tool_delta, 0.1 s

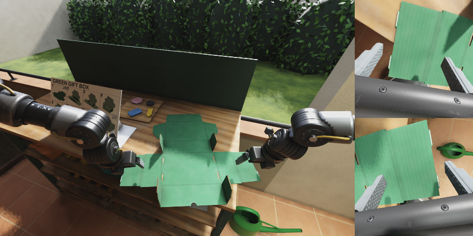R 304 545 380, -13 93 34, 99 12 4, 100. L -196 544 359, 10 93 35, 99 -12 4, 100. Base. Head 3 39. Camera 1455, 0 63 78, 100 0 0

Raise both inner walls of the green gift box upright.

R495499509501500500500 L496500509499500500500 B500500500 E500500
